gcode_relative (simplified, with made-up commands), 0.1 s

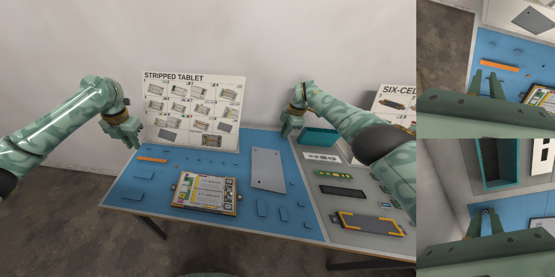R 663 -360 843, 0 -1 -100, -99 10 0, 19. L 529 275 910, 0 0 -100, -15 -99 0, 18. Base. Head 0 45. Camera 184 0 1290, 71 0 -71, 0 -100 0

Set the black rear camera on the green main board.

T1 G91 G1 X0.4 Y0.2 Z-1.3
